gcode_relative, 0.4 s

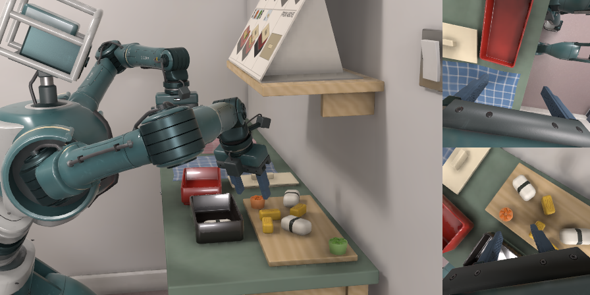R 462 -99 871, 30 30 -91, 70 -71 0, 59. L 331 220 930, 0 0 -100, -100 9 0, 110. Base. Camera 193 -1305 1281, 16 96 -24, 99 -17 -2

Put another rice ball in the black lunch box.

T1 G91 G1 X13.3 Y5.3 Z-0.5 A0.0 B0.0 C2.5 S58.9
